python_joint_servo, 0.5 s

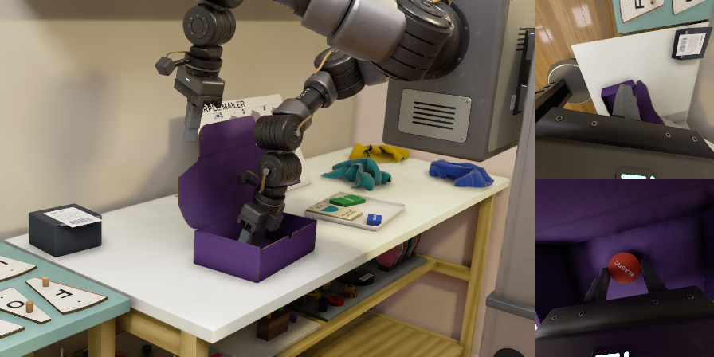R joints 74 -8 -120 77 -57 -28 -8, 500 32 821, 33 2 -95, 7 -100 0, 53. L joints 116 37 -116 123 -70 3 60, 486 257 1113, 17 1 -99, 91 -40 15, 0. Torso joints 845. Camera -382 1250 1390, 55 -80 -26, -81 -58 6
right.servo_j([1.293, -0.148, -2.089, 1.340, -1.001, -0.493, -0.138])
right.gripper.move(0.053)
left.servo_j([2.033, 0.649, -2.019, 2.146, -1.230, 0.049, 1.046])
left.gripper.move(0.000)
torso.move(0.845)

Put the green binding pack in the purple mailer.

right.servo_j([1.353, -0.132, -2.041, 1.426, -1.079, -0.484, -0.073])
right.gripper.move(0.062)
left.servo_j([2.033, 0.649, -2.019, 2.148, -1.230, 0.048, 1.047])
